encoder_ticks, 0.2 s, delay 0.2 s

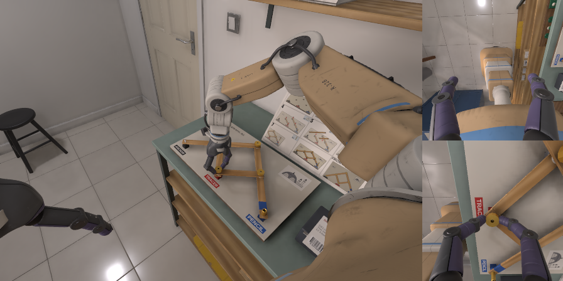R joints 95 38 -130 77 -54 11 -136, 434 -387 68, 0 0 -100, -5 -100 0, 21, tips 0 -20 146, 0 18 146. L joints 127 2 -90 105 -81 36 -74, 284 48 350, -1 0 -100, 0 -100 0, 126, tips 0 75 146, 0 -74 147. Torso joints 586. Base. Head -40 42. Camera 82 -56 642, 57 -48 -67, -64 -77 0
3132,2481,571,2924,1428,2173,502,21,0,-20,146,0,18,146,3492,2066,1028,3240,1129,2456,1210,126,0,75,146,0,-74,147,586,0,0,2048,1592,2527

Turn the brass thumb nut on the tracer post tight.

3070,2507,706,2895,1337,2123,1015,6,0,-14,144,0,9,143,3492,2067,1028,3241,1129,2456,1211,126,0,75,146,0,-74,147,586,0,0,2048,1593,2527
